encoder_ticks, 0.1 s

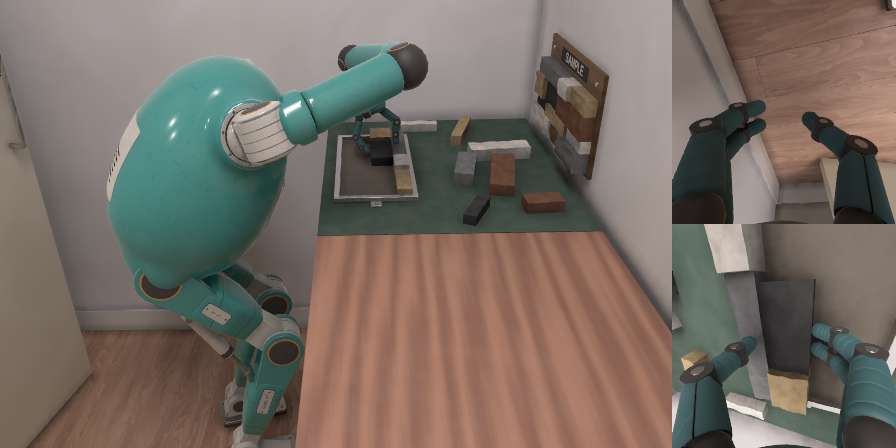R joints 137 22 -86 99 89 -86 -60, 431 112 842, 29 -7 -95, -92 24 -30, 61, tips 0 -40 145, 12 38 147, -12 38 147. L joints 24 -9 120 53 18 -45 -64, -118 397 248, -3 7 -100, -48 -88 -5, 40, tips 0 29 146, 12 -28 147, -12 -28 147. Torso joints 331. Base. Camera -22 -1413 1484, 18 86 -49, 97 -23 -3
3605,2303,1067,3170,3058,1064,1368,61,0,-40,145,12,38,147,-12,38,147,2316,1951,3411,2656,2250,1535,1325,40,0,29,146,12,-28,147,-12,-28,147,331,0,0,2048

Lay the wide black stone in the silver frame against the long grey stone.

3626,2314,1093,3168,3083,1039,1356,61,0,-42,145,12,39,147,-12,39,147,2316,1951,3411,2656,2250,1535,1325,40,0,29,146,12,-28,147,-12,-28,147,331,0,0,2048
